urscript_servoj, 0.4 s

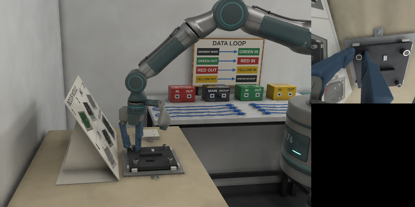R joints 11 66 67 0 47 -77, 712 -127 38, 1 0 -100, -92 40 0, 24. Torso joints 258. Base. Camera 822 932 498, -16 -95 -27, -99 16 2
servoj([0.1852, 1.1474, 1.1707, 0.0026, 0.8141, -1.3433])
rq_move(188)
set_torso([0.258])
set_base([0.000, 0.000, 0.0000])

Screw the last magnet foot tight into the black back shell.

servoj([0.1981, 1.1553, 1.1536, 0.0042, 0.8295, -2.2550])
